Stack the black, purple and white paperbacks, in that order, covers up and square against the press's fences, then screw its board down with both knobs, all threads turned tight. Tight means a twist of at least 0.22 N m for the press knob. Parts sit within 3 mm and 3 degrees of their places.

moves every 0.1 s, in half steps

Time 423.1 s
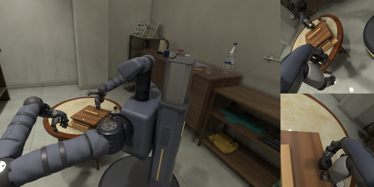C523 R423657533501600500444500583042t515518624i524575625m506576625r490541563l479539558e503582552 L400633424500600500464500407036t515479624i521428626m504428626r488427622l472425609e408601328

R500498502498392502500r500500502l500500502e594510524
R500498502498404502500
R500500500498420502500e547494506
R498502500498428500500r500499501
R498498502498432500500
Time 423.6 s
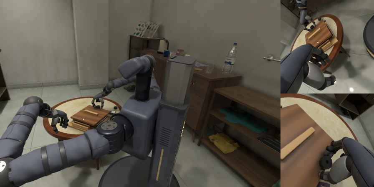C523 R423657533501600500401501512042t515518624i524575625m506576625r490541565l478539560e519582555 L400633424500600500464500407036t515479624i521428626m504428626r488427622l472425609e408601328

R499498504498438502500e513520504
R498498502500440502500
R500500500500438500500
R498500500500434500500
R500500500500430500500
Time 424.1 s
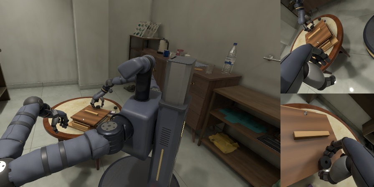C523 R423657533501600501411501455042t515518624i524575625m506576625r490540566l478539560e519588556 L400633424500600500464500407036t515479624i521428626m504428626r488427622l472425609e408601328

R500500498498424502500
R498500498498412500500e440524492
R498500498500398500500
R498498498500392502500
R500500498500392500500e403510466
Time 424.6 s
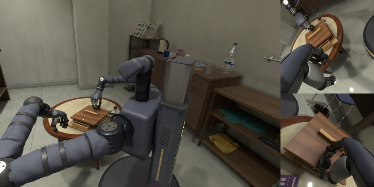C523 R423657533499600500476500403042t515518624i524575625m506576625r490540566l478539560e502596553 L400633424500600500464500407036t515479624i521428626m504428626r488427622l472425609e408601328

R502502498500390500500
R500502498502390500500e405502452
R500502500502392500500
R500500500504392499500t500504500i500497500m500496500e425494451
R502502500504390499500t500511500i500489500m500489500
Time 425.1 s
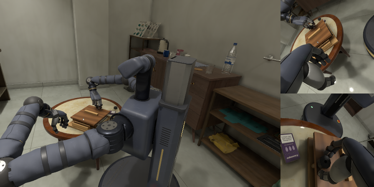C523 R423657532499600499570500429041t515519624i524574625m506575625r490540566l478539560e479596542 L400633424500600500464500407036t515479624i521428626m504428626r488427622l472425609e408601328

R502498500504398499500t500505499i500498500m500498499l501500499e457482467
R500498502504432499500t500502500i500499500m500498500l501500500
R500498502504470499500i500499500m501500500
R500500502502490500500t500509498i499494499m500494499r500500499l500501499
R500500502502496500500t501517496i499490498m500491498r500500497l500500497
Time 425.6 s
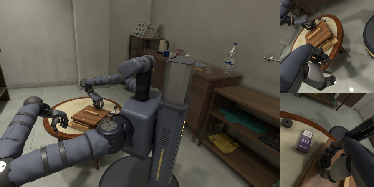C523 R423657532500600500597500474030t515524624i524570625m507568625r490540566l479539559e473594537 L400633424500600500464500407036t515479624i521428626m504428626r488427622l472425609e408601328

R500500500502500500500t501520494i499489497m499491497
R500500500500512500500r500500497l501500497
R500500500500546500500i499489498r500500497
R500498502500578500500l501501498e521508520
R500498502500596500500t502512498i499492499m500496499r500500497l500500498
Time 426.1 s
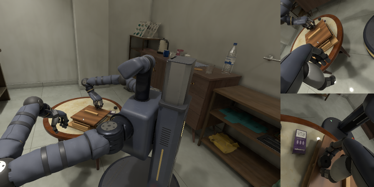C523 R423657533500600500584500445027t514526624i524569625m506566624r490540561l479539555e476595539 L400633424500600500464500407036t515479624i521428626m504428626r488427622l472425609e408601328

R500500500500602500500t504515497i498491498m500495499l500500498
R500498500500604500500t504517496m500494498r500501497l500500498e568502546 Le500500498
R500500502500604500500t505520494i498490497l500501498
R500500502500604500500r500501498e591494545
R500498502498602502500r500501498l500501499
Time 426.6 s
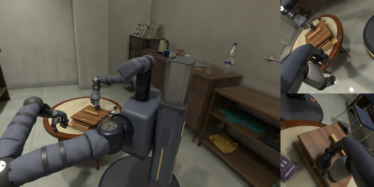C523 R423657533501600501503501400027t514525624i524568625m506566624r490541558l479540552e494596550 L400633424500600500464500407036t515479624i521428626m504428626r488427622l472425609e408600328

R502498500498602502500m500494498l500501499
R502498500500602500500e596484526
R502498500500598500500r499502499l500501499 Le500504500
R502498498500590502500e568470509
R502498498500580502500e545460502
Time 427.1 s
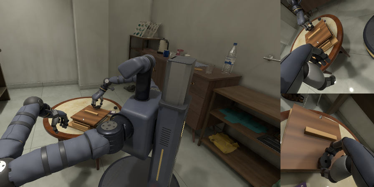C523 R423657534501600500422501437027t514525624i524568625m506566624r490543556l478542551e516591556 L401633424500600500464500407036t515479624i521428626m504428626r488427622l472425609e408601328

R502500498500568502500
R501500496502560500500
R501500496502558500500
R501500496500558500500e506496499
R501500496500560500500t506519495e504522503
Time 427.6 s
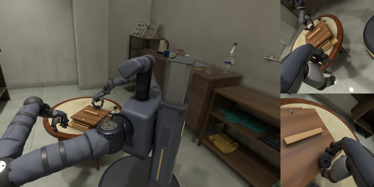C523 R423657534501600500400501492027t513525624i523568625m506566625r489543556l478542551e521584556 L400633424500600500464500407036t515479624i521428626m504428626r488427622l472425609e408601328

R501500496502562500500e497532504
R501500496502574500500e484536504
R499500496502590500500
R499500496502600500500
R499500494502602500500
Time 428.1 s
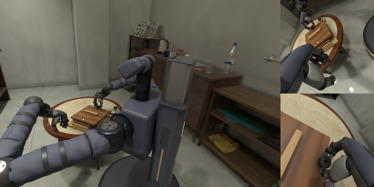C523 R424657534501600499422501563027t514525624i523568625m506566624r489543556l478542551e513590556 L401633424500600500464500407036t515479624i521428626m504428626r488427622l472425609e408601328

R497500494502602500500
R497500494502602500500e401490466
R498500496502604500500
R498500496502604498500e412500459
R496500497500602498500e417486454
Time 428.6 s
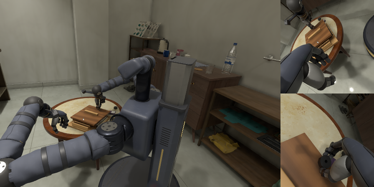C523 R424657533499600499508501600027t514525624i523568625m506566624r489543556l478542551e490590548 L400633424500600500464500407036t515479624i521428626m504428626r488427622l472425609e408601328

R496500497502600498500e425464449
R496500497502572498500e446466459
R496500499502532500500
hold
hold
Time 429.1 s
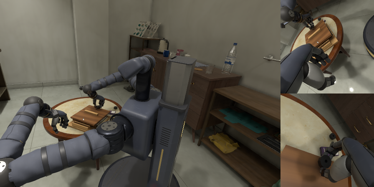C523 R424657533500600501556500583027t514526624i523569625m506566625r489543556l478542551e479585540 L401633424500600500464500407036t515479624i521428626m504428626r488427622l472425609e408601328

R498500500500500500500t505517496
R500500498500502500500t502507499i499495499m500497499
R500500500500500500500t500499500i500501500m500501500
R498500500500496500500t500498500i500502500m500502500
R498500500500486500500t500497500i500503500m500503500
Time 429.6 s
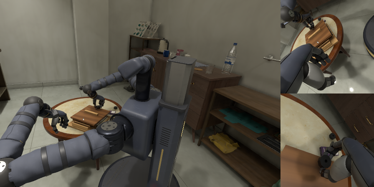C523 R424657533500600500556500583030t515524624i524571626m506568625r489543556l478542551e479585540 L400633424500600500464500407036t515479624i521428626m504428626r488427622l472425609e408601328

R498500502500472500500t500496500i500503500m500504500
R498500502498440500500t500495500i500505500m500507500r500499502l500499501e528484516
R500500502500408500500i500503500m500507500r500498506l501498505
R500498502500394502500i500501500m500504500r500499504l501499504e569480535
R500500502500392500500r501497504l501498504
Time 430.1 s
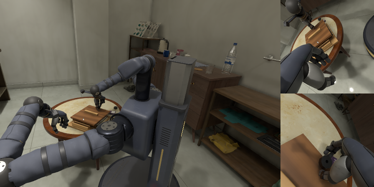C523 R423657533500600500496500600042t514519624i524576626m506576625r490541560l478540554e489581546 L400633424500600500464500407036t515479624i521428626m504428626r488427622l472425609e408601328

R500500502500392500500r501498504l501499504e590496539
R500500500498392500500m501499500l500499504
R500498500498392502500r500500502e597508530
R500500502498394502500r500500502
R500498502498408502500
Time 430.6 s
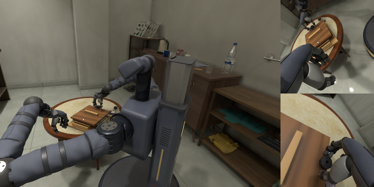C523 R423657533501600500413501549041t515519624i524575626m507575625r491539564l478539559e513582555 L400633424500600500464500407036t515479624i521428626m504428626r488427622l472425609e408601328

R500500502498422502500r500501501l501500501e543502506
R498500502498430500500r499501501
R498498502500436500500
R498498502500438502500e511520505
R498498500498440502500e507540507
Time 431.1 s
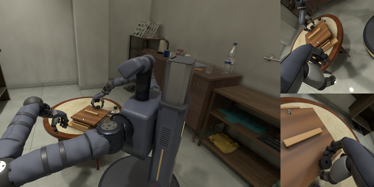C523 R423657533500600501401501485041t515519624i524575626m507575625r490540566l479539560e520584556 L400633424500600500464500407036t515479624i521428626m504428626r488427622l472425609e408601328

R500500502498438500500
R500500502500432500500
R498500498500428502500
R499500496500422500500
R500500498500408500500e436522490
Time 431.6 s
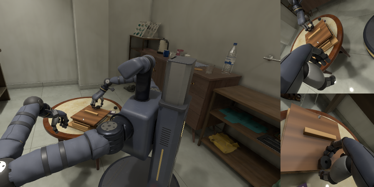C523 R423657533501600501430501428041t515519624i524575626m507575625r490540566l479539560e515593556 L400633424500600500464500407036t515479624i521428626m504428626r488427622l472425609e408601328

R498500498498396500500
R498500498498390500500e399514471
R500502498500390500500
R500500498502390500500e404506456
R502500498502392500500
